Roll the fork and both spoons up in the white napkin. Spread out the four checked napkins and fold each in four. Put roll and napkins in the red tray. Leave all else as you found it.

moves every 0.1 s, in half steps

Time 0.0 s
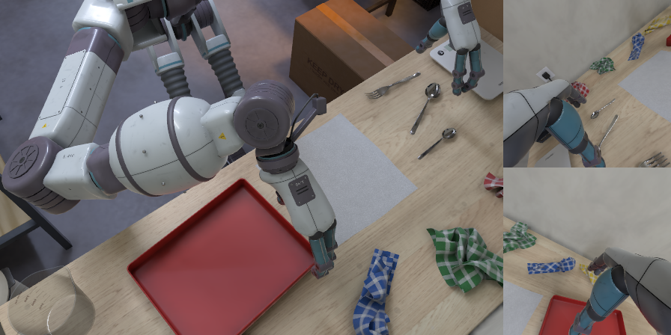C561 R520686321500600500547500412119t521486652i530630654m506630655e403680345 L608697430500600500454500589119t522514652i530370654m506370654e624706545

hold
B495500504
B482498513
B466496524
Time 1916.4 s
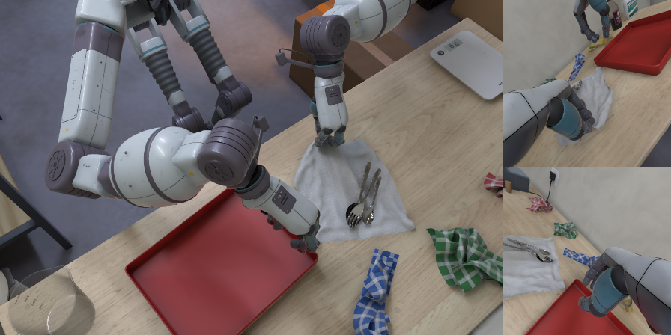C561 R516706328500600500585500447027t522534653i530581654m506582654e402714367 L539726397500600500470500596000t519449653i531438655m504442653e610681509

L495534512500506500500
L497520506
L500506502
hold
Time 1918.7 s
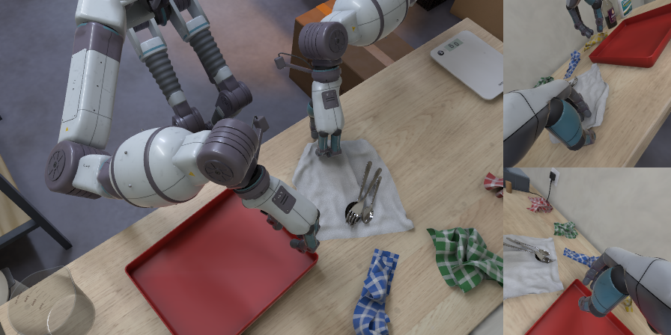C561 R515706328500600500585500447028t521533653i530584655m506580653e402714367 L539731399500600500473500596030t521467653i529417655m506417655e610683511

Rt500467502i494536501m502473460
Rt501461497i493534497m502483454
Rt501472496i495524495m501496464
Rm501500481
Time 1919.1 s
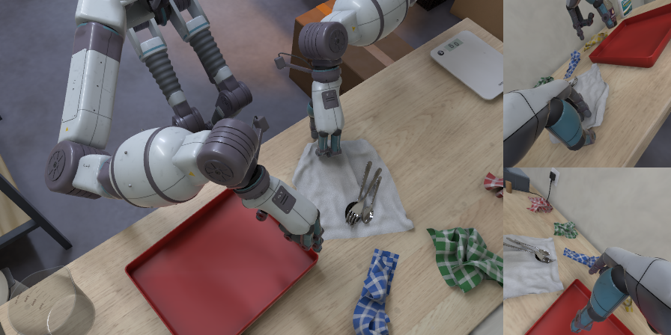C561 R515706328500600500585500447078t522492653i522625654m508555602e402714367 L539731399500600500473500596030t521467653i529417655m506417655e610683511

Rm500499491
hold
Rt500505501i500498500 L500498500t500502500i500498500m500498500
R504500502t500509501i500495501 L500490502
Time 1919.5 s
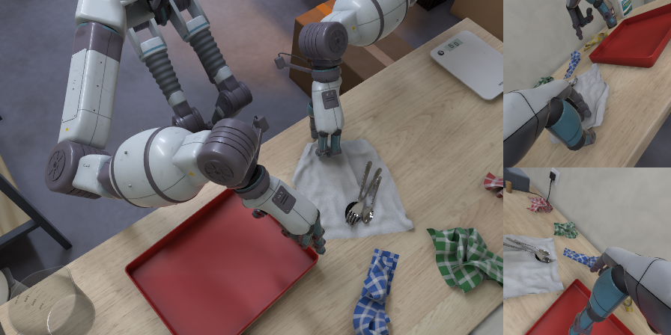C561 R515706328500600500585500447083t522488652i522629653m508554594e402714367 L539731399500600500473500596031t521468653i529417655m506416655e610683511

R508502505t500511501i500492502 L500480502
R511504509t499511500i499491501 L502470502
R513504511t499511500i499490501 L502464502
R517504514t500511500i500490500 L504464502
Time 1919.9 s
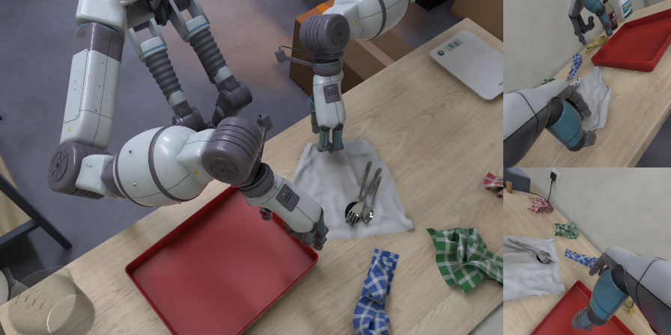C561 R517706330500600500585500447065t521501653i521619655m508554594e403714367 L539726399500600500473500596034t521469653i529415655m506415655e610681511

R521504514t500510499i500490500 L508466505e501476506
R526506519t501510494i500489499 L519468510
R530506523t501511486i500489493 L533468517500504500500
R538506528498498500500t502510483i501490488 L552470525500506500500
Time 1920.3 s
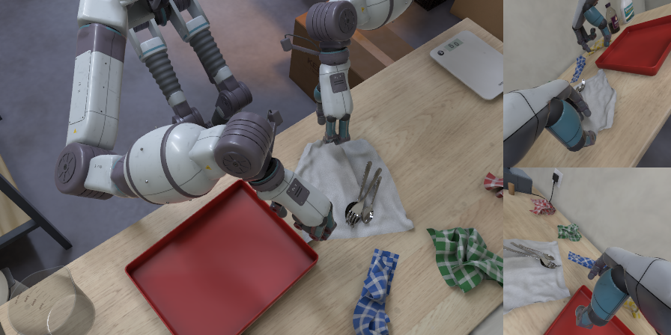C561 R523707334500600500585500447040t522517647i521602653m508554594e407715367 L542719401501600500474500597034t521469653i529415655m506415655e611677515

R545508532t502506486i503491484 L567468530500508500500
R549510535t501506493i503492488 L579470534500510500500e512490582
R549510537500498500500t500508497i502491493 L585474536500512500500e510488587
R549510537t500510500i501491498 L587476534500512500500
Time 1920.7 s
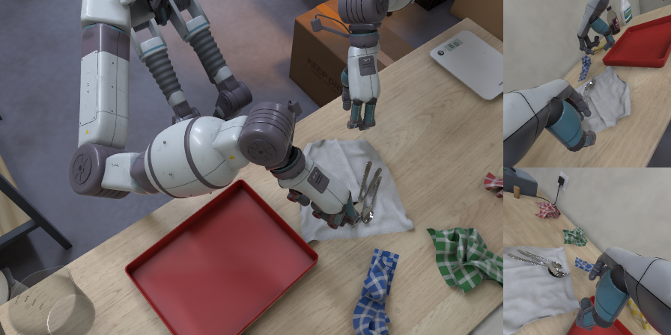C561 R533709341500600499585500448025t524527633i525590636m508554594e415716368 L558712408501600500481501598034t521469653i529415655m506415655e614675532

R551512537t500507500i501491500 L585480532500512500500
R549512535i501490500 L582486528500512500500
R547514535t500504500i501494500e536500503 L576494521502512500500
R543516532t500506500i500495500 L571496513500512500500
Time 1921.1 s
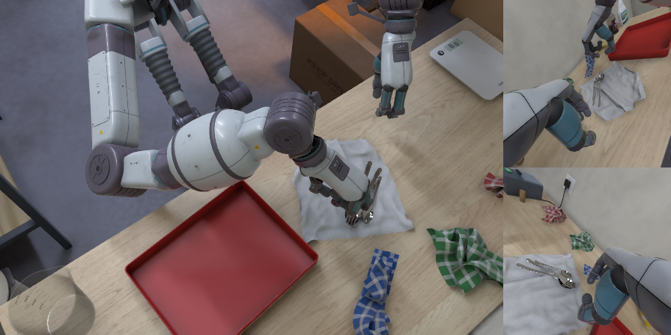C561 R543712348500600500586500448011t524535634i526578636m508554593e423717369 L575709414501600500490500599034t521469653i529415655m506415655e615676545

R543518532t501499499i501497499m500500499 L568498508500514500500
R543524532t501505497i502490496m501500496 L570500503500514500500e500504526
R545526532t500499500i500499500m501500500 L574502501500516500500e499500514
R545528532t499502501i499502501m500500501 L573500497500516500500
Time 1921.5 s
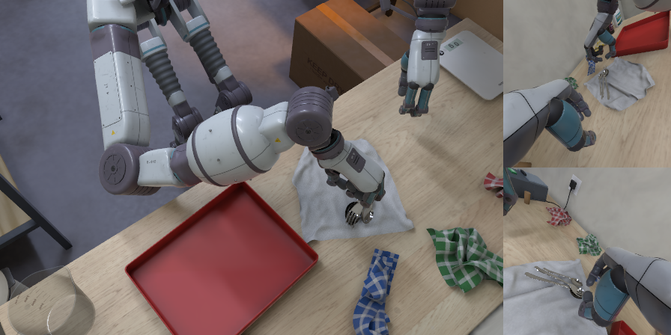C561 R551716354500600500586500448004t525538632i527572633m509554591e431719371 L588709415501600500499500600034t521469653i529415655m506415655e615677551

R543528532t500500501i500502501 L569500494500516500500
R538526528t500502500i500502500 L563500494500514500500
R534522523 L555500493500514500500
R526520519 L543500492500512498500
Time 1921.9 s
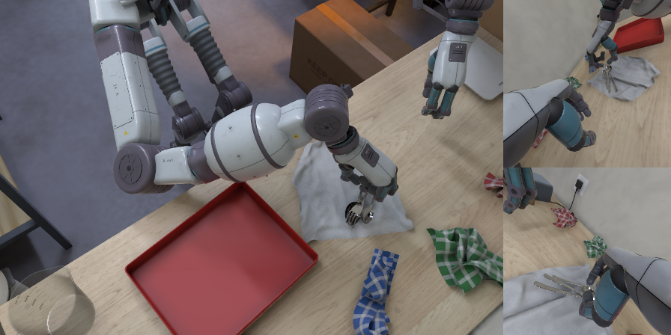C561 R560722361500600499585500448005t524539633i527576635m508554593e437722373 L604709413500600500512500599034t521469653i529415655m506415655e615679550

R519516516 L531500493500508498500
R509508507 L516500498
R502502502500500500500
R500498500
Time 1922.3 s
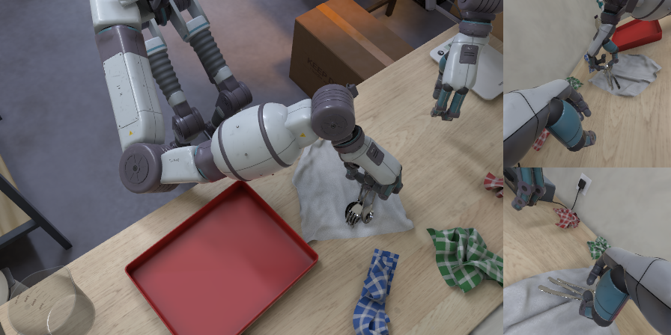C561 R563724363500600499586500448005t524540633i527576635m508554593e439723374 L608709412501600500516500599034t521469653i529415655m506415655e615679549

hold
hold
R500502500
R502510500t500501500
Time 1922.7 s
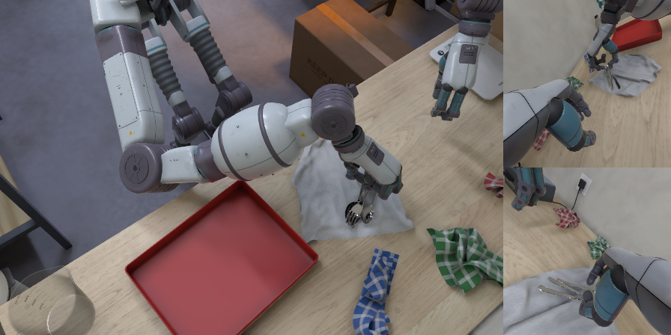C561 R563724363500600499586500448005t524540633i527576635m508554593e439723374 L608709412501600500516500599034t521469653i529415655m506415655e615679549

R502518502t500504499i500497499m500500499
R504524502t500501500i499500500m500500501
R504528502t500503499i500497499m500500499
R504526502t500500501i500500501m500500501
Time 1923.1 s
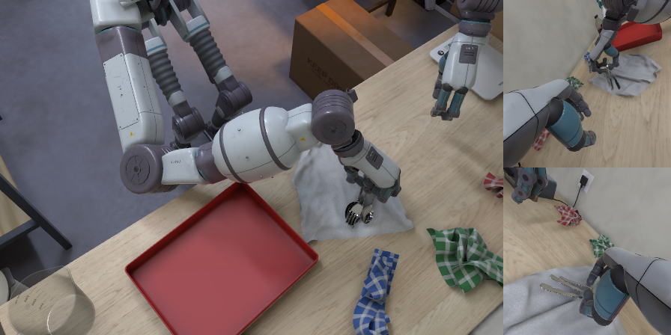C561 R564729363500600500586500448001t525543632i527574634m508554592e439725375 L608709413501600500516500599034t521469653i529415655m506415655e615679549

R504522502t500501500i500499500m500500499
Rt500499501i500501501m500500501
hold
R500500500
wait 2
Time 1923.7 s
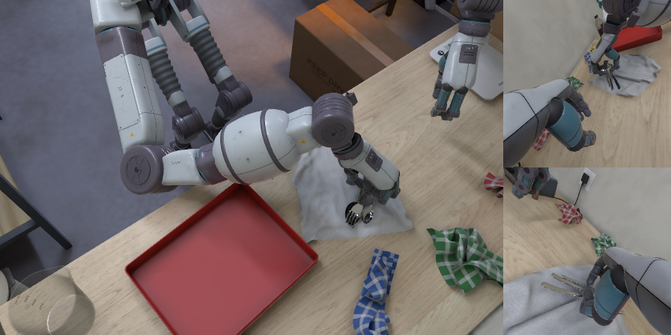C561 R564731363500600500586500448002t524542633i527575635m508554593e439727376 L608709413501600500516500599034t521469653i529415655m506415655e615679549

R500502500
R500506500
R500510500
R500512500e494500497
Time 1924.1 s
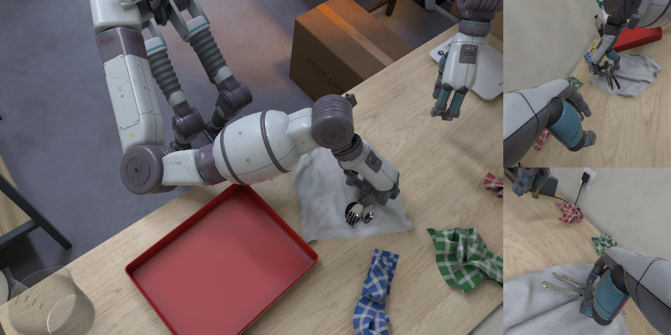C561 R564733363500600499586500448002t524542633i527575635m508554593e438728376 L608709413501600500516500599034t521469653i529415655m506415655e615679549

R500512500
R500510500
R500510500
R500508500
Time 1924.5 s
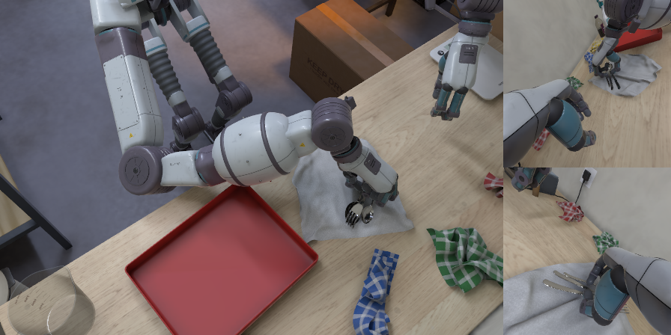C561 R564735363500600499586500448002t524542633i527575635m508554593e438728376 L608709413501600500516500599034t521469653i529415655m506415655e615679549

R500500500
hold
hold
hold
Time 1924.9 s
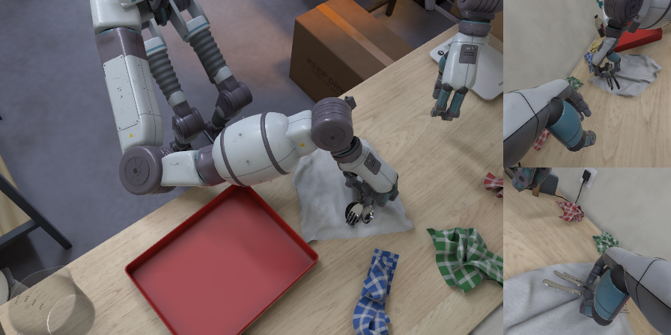C561 R564735364500600499586500448002t525542633i527575635m508554593e438728376 L608709413501600500516500599034t521469653i529415655m506415655e615679549

hold
hold
Rt499499500
Rt499501500i500499500
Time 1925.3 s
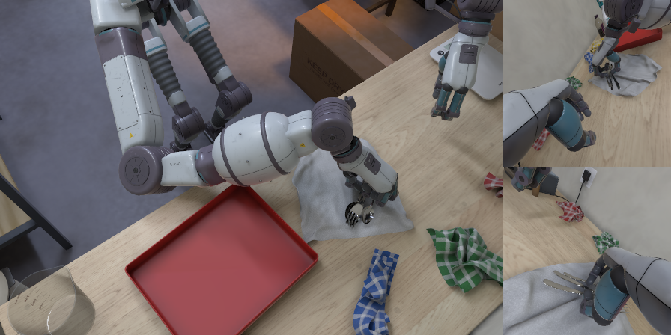C561 R564735364500600499586500448002t524542633i527575636m508554593e438728376 L608709413501600500516500599034t521469653i529415655m506415655e615679549

Rt499504500i500495500
Rt500505500
Ri501495500
Rt501503500i501495500
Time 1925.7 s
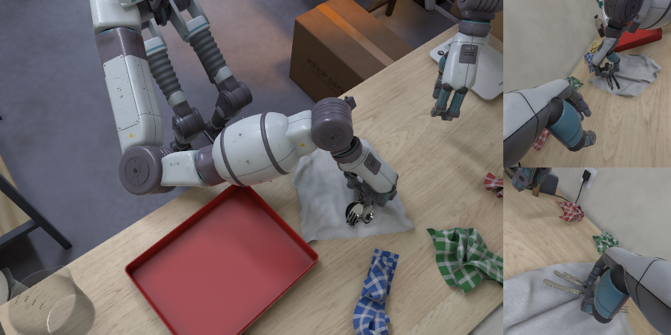C561 R564735363500600499586500448000t524547633i527570636m508554593e438728376 L608709412501600500516500599034t521469653i529415655m506415655e615679549

Rt500503500i500495500
Rt500503500i500496500
Rt500504500
Rt500501499i500498499m500500499
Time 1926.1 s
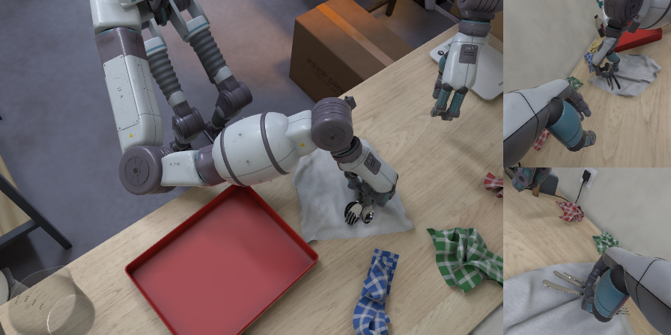C561 R564735363500600499586500448000t524549634i527566636m508554593e438728376 L608709413501600500516500599034t521469653i529415655m506415655e615679549

Rt501503497i501495497m500500496
Rt501504497i501494497
Rm500500496
Rm500500497
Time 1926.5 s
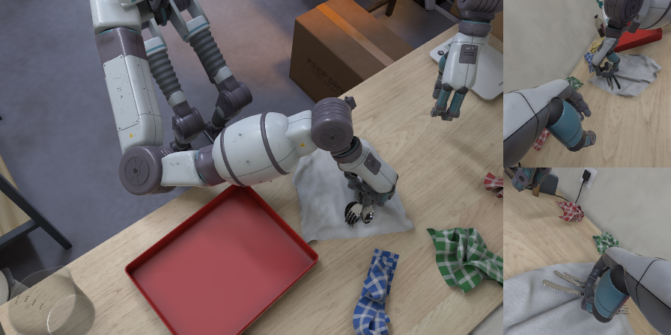C561 R564735363500600499586500448000t524549633i528564635m509554588e438728376 L608709412501600500516500599034t521469653i529415655m506415655e615679549

R498492498t500500499i500501499m500500499
R498482498502502500500t500491501i499512500m500500502
R498476496502504500500t500484501i498517500m500499504
R498476496500504500500t500484501i498517500m500499504
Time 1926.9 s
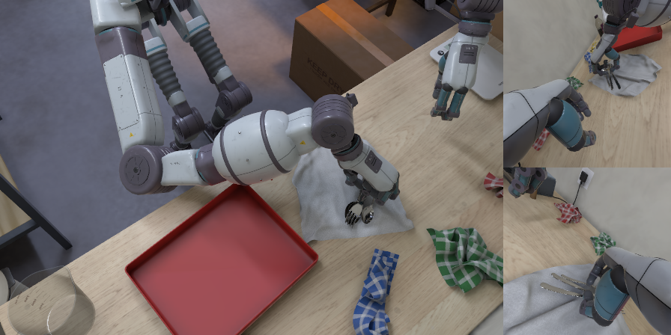C561 R564731363500600500585500447008t524538633i526578635m509554591e438727375 L608709413501600500516500599034t521469653i529415655m506415655e615679549

R497484494t500490501m500501503
R493494489t500496500m500501502
R488500481
R483502472
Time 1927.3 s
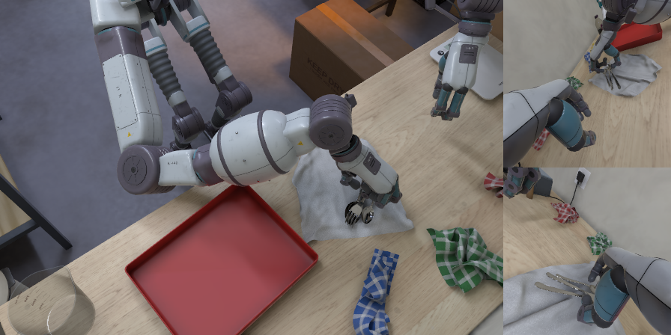C561 R562730360500600500584500446018t524531633i526585635m509554593e437726374 L608709413501600500516500599034t521469653i529415655m506415655e615679549

R479502466
R476500462
R474500459
R472500457
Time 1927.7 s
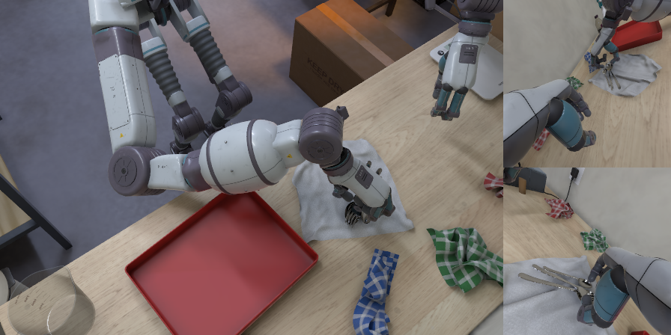C561 R557730352500600500584500446018t524531633i526585635m509554593e433725373 L608709413501600499516500599034t521469653i529415655m506415655e615679549

R474500459
R476500462
R479500466
R484500474
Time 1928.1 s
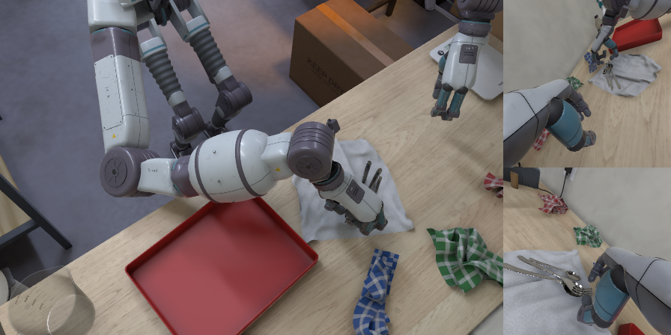C561 R552730344500600500584500446018t524531633i526585635m509554593e428725372 L608709412501600500516500599034t521469653i529415655m506415655e615679549

R491500485e488492495
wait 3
R500500500
hold
hold
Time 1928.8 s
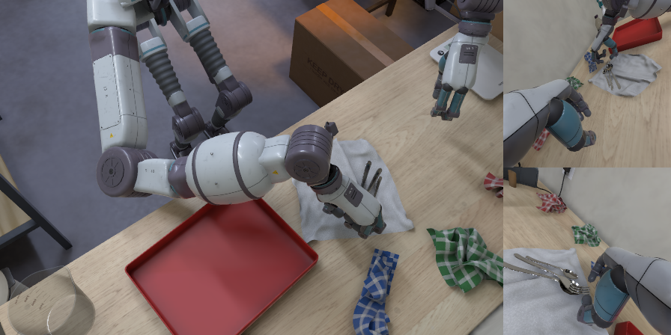C561 R551730343500600500584500446018t524531633i526585635m509554593e427724371 L608709412501600500516500599034t521469653i529415655m506415655e615679549

R500504500
R502510500
R502516500
R502518500
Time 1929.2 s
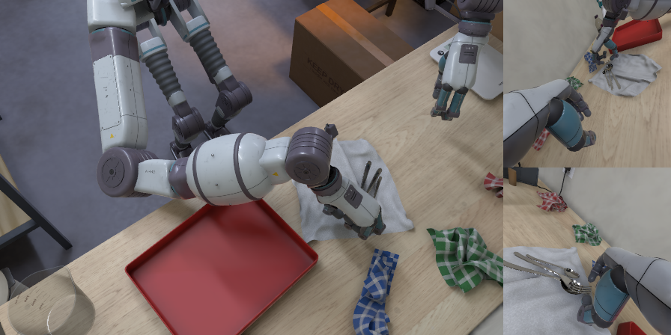C561 R552732343500600500584500446018t524531633i526585635m509554593e426725372 L608709413501600500516500599034t521469653i529415655m506415655e615679549

R502518498
R502514498
R502508500
hold
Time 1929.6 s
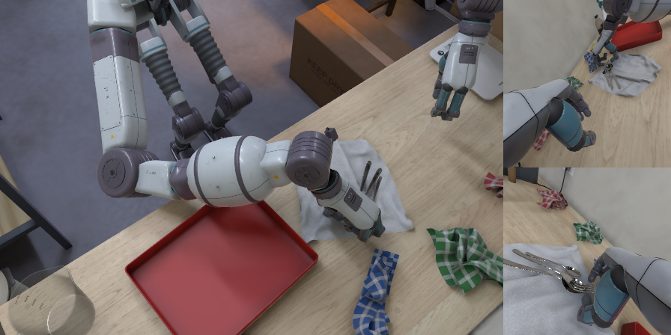C561 R552735343500600500584500446018t524531633i526585635m509554593e426726372 L608709412501600500516500599034t521469653i529415655m506415655e615679549

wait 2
Rt500503500i500497500
Rt500505500i500496501
Ri500496501
Ri501495500
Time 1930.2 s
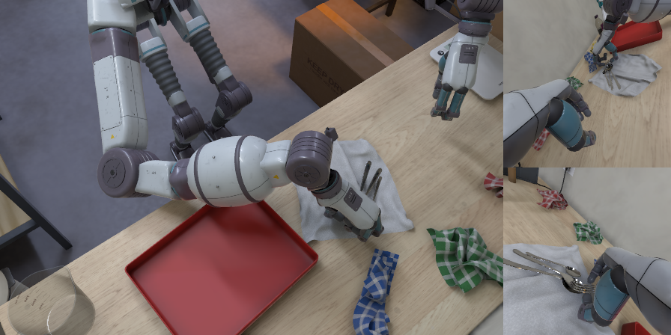C561 R552735343500600500584500446012t524535633i526581636m509554593e426726372 L608709412501600500516500599034t521469653i529415655m506415655e615679549

Rt500502500i501494500
Ri501495500
Rt500498500i500499500
Rt500500499i500499499m500500499
